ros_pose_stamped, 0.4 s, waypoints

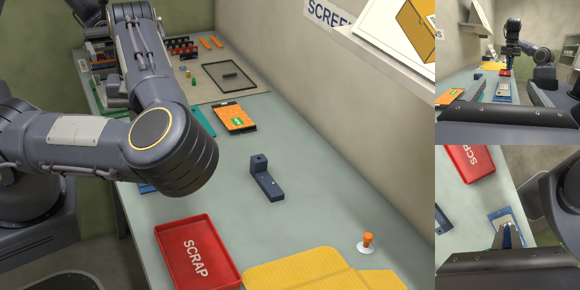R 293 -197 126, 0 0 -100, -86 51 0, 12. L 371 100 163, -21 -98 0, -98 21 0, 94. Base. Camera -14 -908 640, 46 68 -58, 83 -55 1
right_pose: {position: {x: 0.2932, y: -0.1971, z: 0.1257}, orientation: {x: -0.496, y: 0.868, z: -0.001, w: 0.001}}
right_gripper: {position: 0.0121}
left_pose: {position: {x: 0.3712, y: 0.0996, z: 0.1634}, orientation: {x: 0.444, y: -0.549, z: 0.447, w: 0.549}}
left_gripper: {position: 0.0936}
base: {forward: 0.0000, left: 0.0000, turn_left: 0.000}

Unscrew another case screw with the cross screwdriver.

right_pose: {position: {x: 0.2931, y: -0.1964, z: 0.1244}, orientation: {x: -0.148, y: 0.989, z: -0.001, w: -0.001}}
right_gripper: {position: 0.0003}
left_pose: {position: {x: 0.3713, y: 0.0996, z: 0.1633}, orientation: {x: 0.444, y: -0.549, z: 0.447, w: 0.549}}
base: {forward: -0.0001, left: -0.0001, turn_left: 0.000}
